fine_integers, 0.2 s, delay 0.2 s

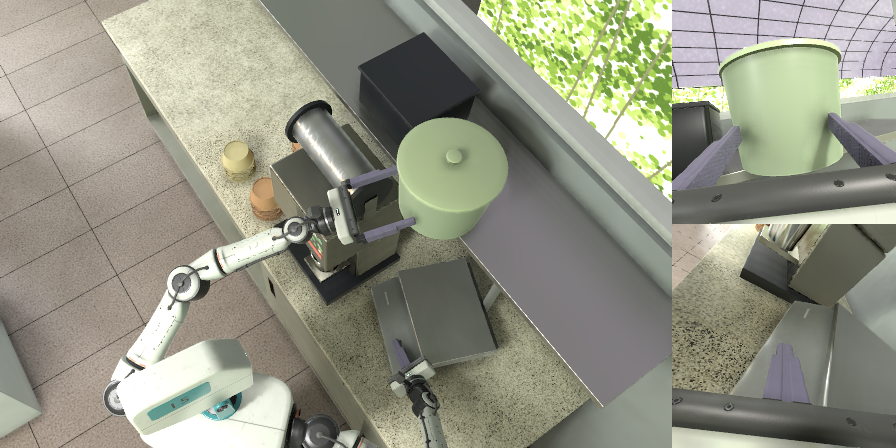R 412 -402 877, 78 38 -50, 60 -69 41, 0. L 557 -331 1523, 38 -88 29, -92 -40 0, 128. Camera -201 -311 2799, 46 8 -89, 19 -98 1
41243,-40184,87742,24080,12349,15617,0,55718,-33109,152265,12384,-8123,16671,12800

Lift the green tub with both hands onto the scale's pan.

40865,-39148,89608,24083,12324,15627,49,55708,-33103,152285,12384,-8124,16671,12800
